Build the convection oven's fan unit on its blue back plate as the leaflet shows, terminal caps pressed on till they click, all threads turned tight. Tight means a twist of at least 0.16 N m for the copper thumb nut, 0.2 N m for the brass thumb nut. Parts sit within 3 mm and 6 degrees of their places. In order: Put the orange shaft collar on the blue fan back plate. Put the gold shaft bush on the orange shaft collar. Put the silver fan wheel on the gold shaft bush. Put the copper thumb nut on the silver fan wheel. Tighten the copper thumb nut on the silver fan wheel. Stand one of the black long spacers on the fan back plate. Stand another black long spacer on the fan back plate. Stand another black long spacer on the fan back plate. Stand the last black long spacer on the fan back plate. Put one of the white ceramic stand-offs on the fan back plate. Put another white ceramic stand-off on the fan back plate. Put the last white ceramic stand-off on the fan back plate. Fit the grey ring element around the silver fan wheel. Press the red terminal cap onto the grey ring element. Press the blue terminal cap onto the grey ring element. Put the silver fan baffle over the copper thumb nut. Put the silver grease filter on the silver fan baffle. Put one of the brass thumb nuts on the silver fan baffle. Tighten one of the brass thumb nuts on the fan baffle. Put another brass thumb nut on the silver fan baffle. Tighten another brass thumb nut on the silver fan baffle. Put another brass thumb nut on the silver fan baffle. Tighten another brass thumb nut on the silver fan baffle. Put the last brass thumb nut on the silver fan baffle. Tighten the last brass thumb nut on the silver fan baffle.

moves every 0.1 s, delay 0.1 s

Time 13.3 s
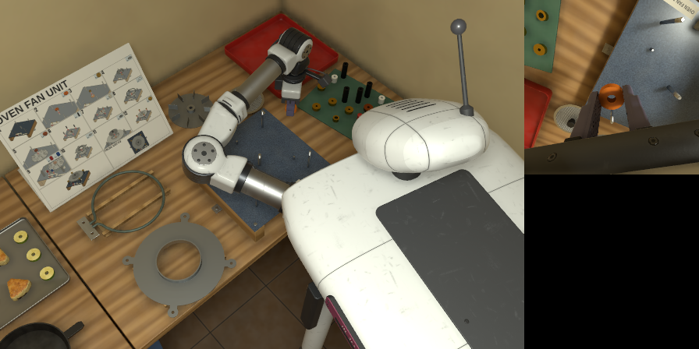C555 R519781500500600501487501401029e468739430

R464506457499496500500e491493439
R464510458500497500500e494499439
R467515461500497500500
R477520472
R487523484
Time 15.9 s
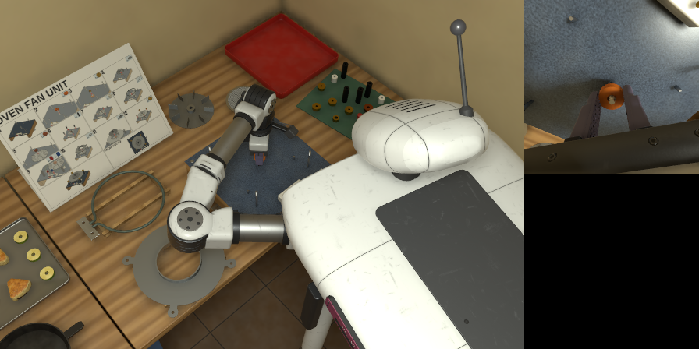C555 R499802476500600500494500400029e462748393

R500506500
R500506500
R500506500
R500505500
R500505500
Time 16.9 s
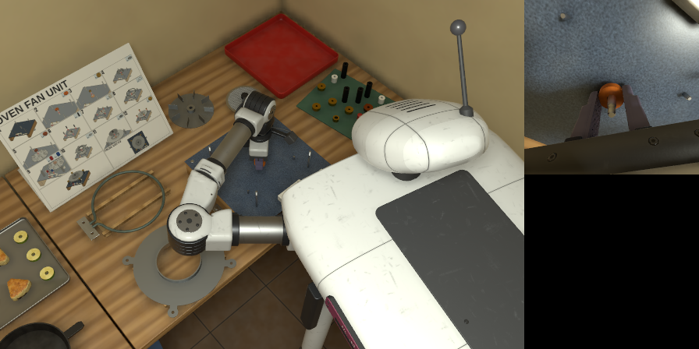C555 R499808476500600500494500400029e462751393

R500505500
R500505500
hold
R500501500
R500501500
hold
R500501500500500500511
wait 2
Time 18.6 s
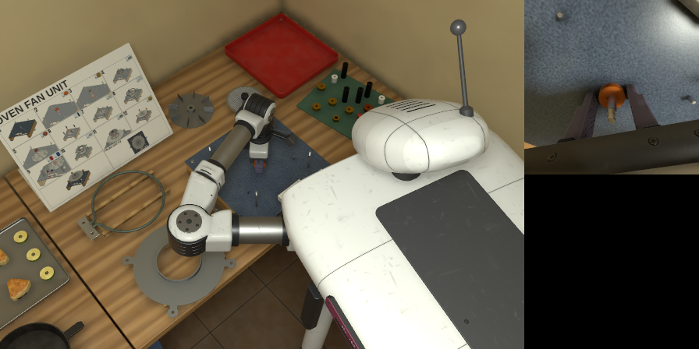C555 R499809476500600500494500400040e462752393

R502457502500500500491
R509452508500498500500
R517455515500495500500
R527466524500490500500
R535479531500486499500
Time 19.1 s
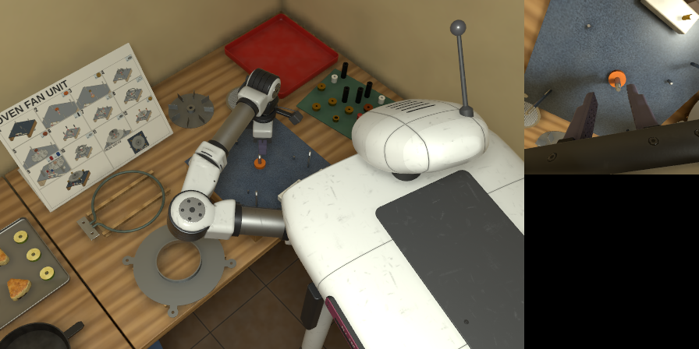C555 R503788479500600500497500400034e463741398

R540493536500482499500
R541502537500480500500
R541509537500480500500
R540513536500480500500
R539517535500480499500
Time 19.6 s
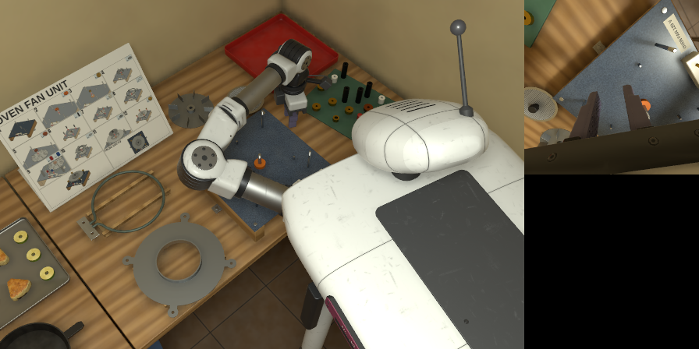C555 R522784496500600500527500404031e469730423

R539520535501480499500
R538523534501480500500
R537525533501479500500
R536527533500480500500
R535529532500481499500
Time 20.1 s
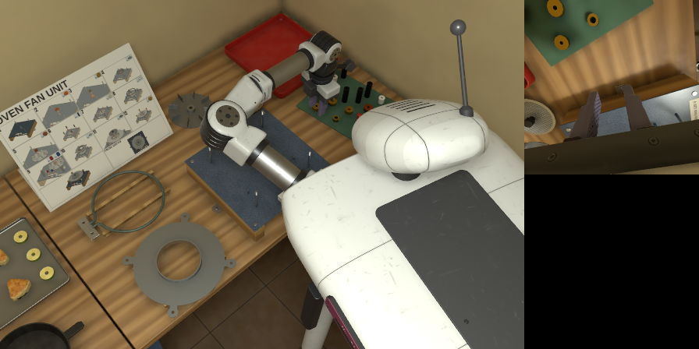C555 R542795514500600500560500420031e480729448

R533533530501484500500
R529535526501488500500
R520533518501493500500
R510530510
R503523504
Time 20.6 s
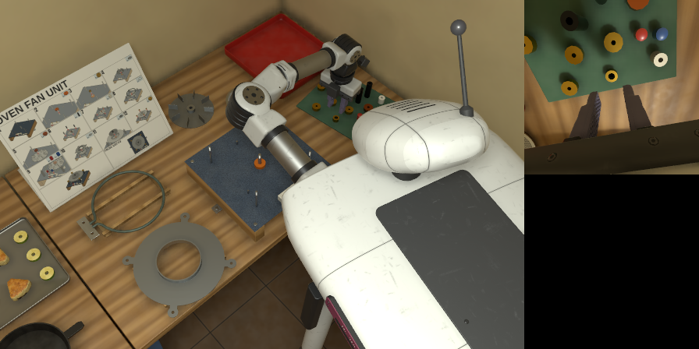C555 R557809527500600500577500437031e493737466

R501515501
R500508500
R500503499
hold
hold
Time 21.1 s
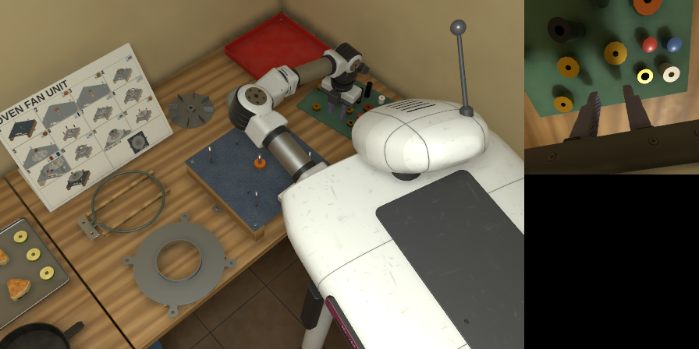C555 R558818529500600500578500437031e494740468

R505494498
R510489495500497500500
R513490494500484500500
R511495494499470500500
R510499495499461500500
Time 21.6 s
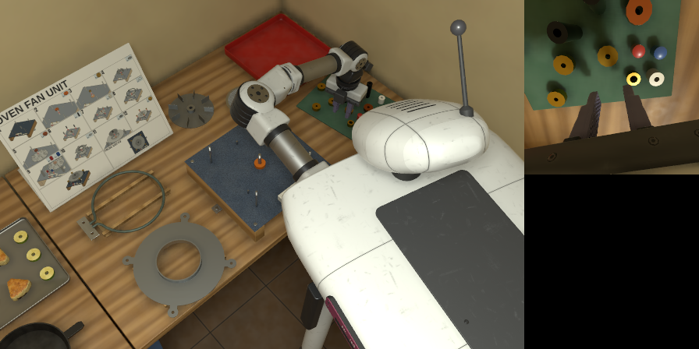C555 R562814527500600500586500449031e495738468

R509500496500459500500
R509501496500458500500
R508501496500458500500
R508502496500458499500
R508504496500459499500
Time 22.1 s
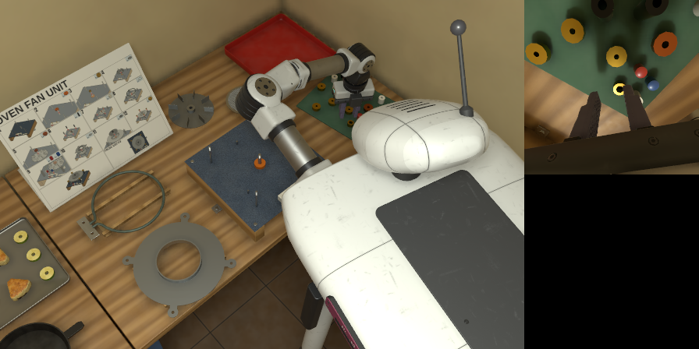C555 R566815525500600500598500520031e498733470

R506507497500467500500
R505509498500477500500
R503506499500488500500
hold
hold
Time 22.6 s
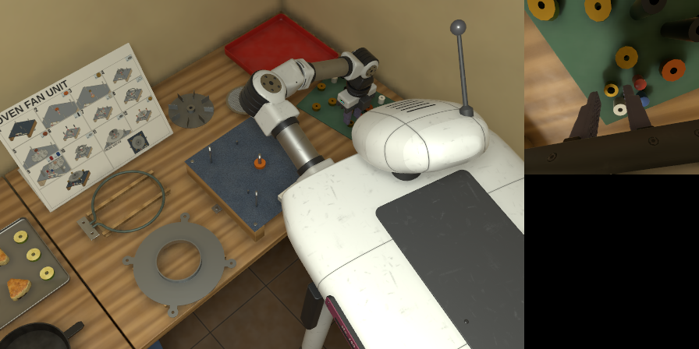C555 R569818524500600500580500559031e501732471

R500507500500500500500
R500513499
R500516499
R500512500
R500507500
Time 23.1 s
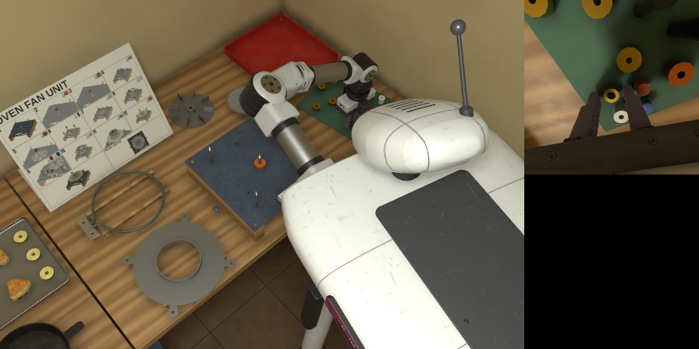C555 R569822523500600500580500559031e501733471

hold
hold
R500500500500500500469
hold
hold
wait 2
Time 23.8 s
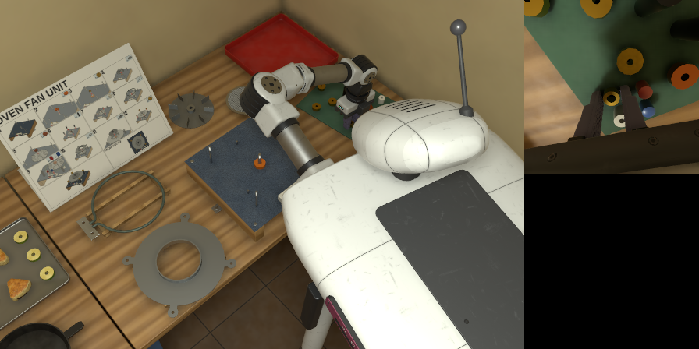C555 R569824523500600500580500559019e501734472

hold
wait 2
R499491500
R497482498
R487473492e484494486
R476469484e473497477
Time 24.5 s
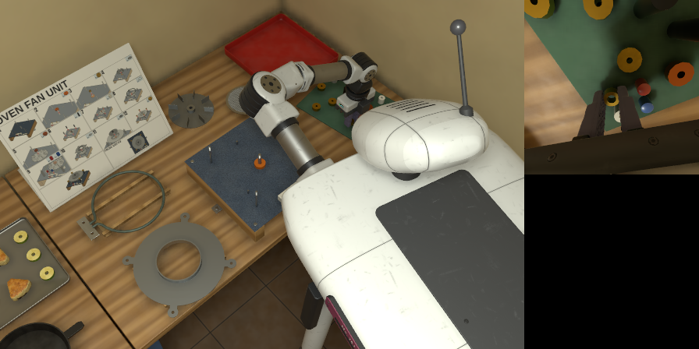C555 R568820523500600500580500559017e500733471

R467469477500499500500e464503469
R462470474e463502463
R459473472499498500500e466497459
R458475472499498500500e469493456
R458477471499498500500e469504456
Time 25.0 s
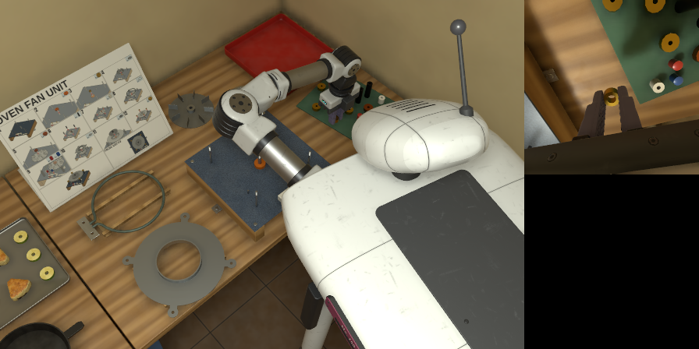C555 R554806513500600501580500560017e484732454

R457479471500498500500e471507453
R456481471500498500500e475502450
R456481470500498501500e480496448
R456482469499498501500
R456484469499498500500
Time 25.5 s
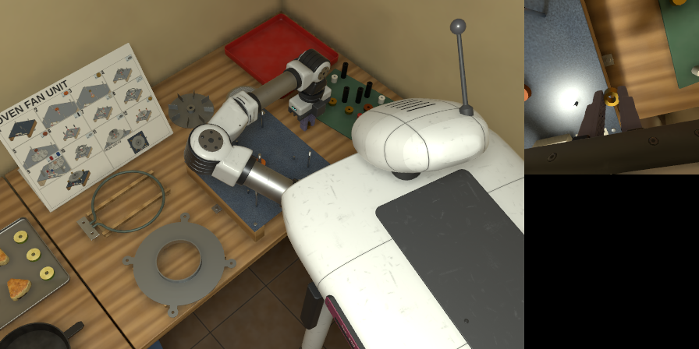C555 R533795499500600501578499563017e470732429

R455486470499498500500
R455488470
R457492470500499500500
R461498472500499500500
R471508480
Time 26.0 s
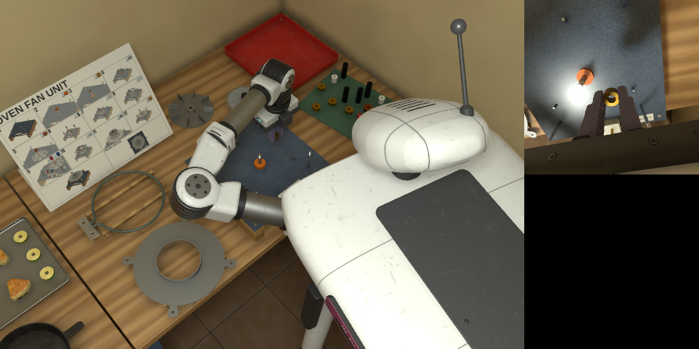C555 R508787481500600500576500565017e465733401

R483517489
R493519496
R498515499
R500508500
R501503500
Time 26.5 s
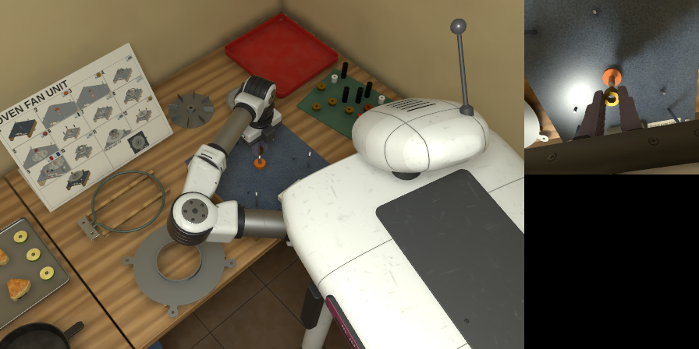C555 R499794475500600500575500566017e465737392

hold
hold
hold
R499502501
R499504502
R499506502
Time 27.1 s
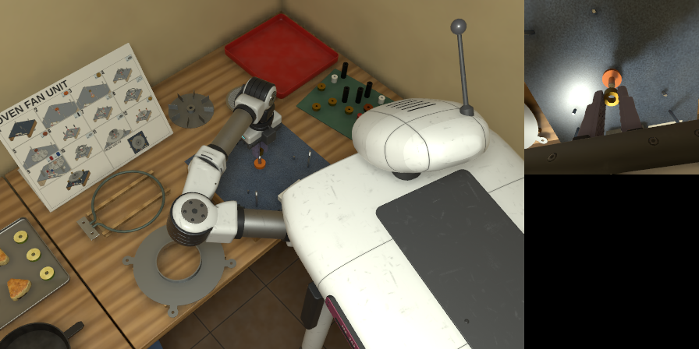C555 R500795476500600500575500566017e464738392

R500506501
R500505500
R500505500
R500505500e499506501
R500506500
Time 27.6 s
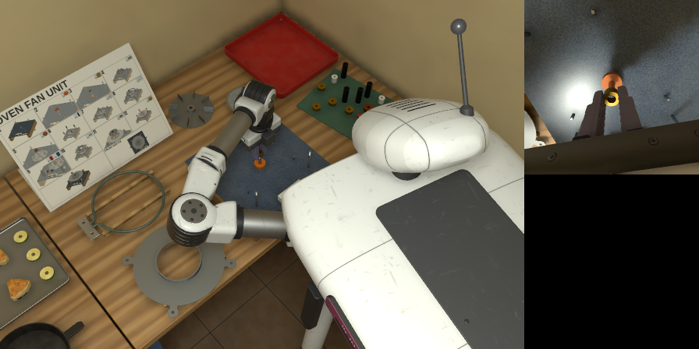C555 R499798476500600500575500566017e464739392

R500506500
R500505500
R500505500
R500505500
R500505500
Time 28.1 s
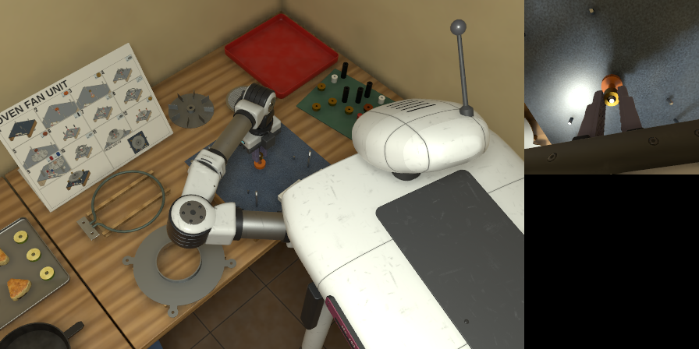C555 R499801476500600500575500566017e464741392

R500506500
R500506500
R500506500
R500505500
R500505500
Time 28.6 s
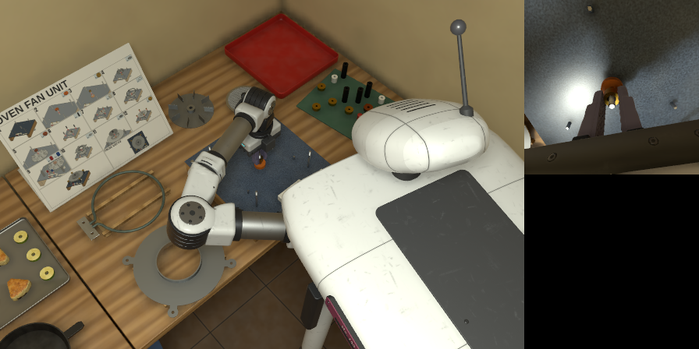C555 R499803476500600500575500566017e463742393

R500505500
R500505500
R500506500
R500505500
R500503500
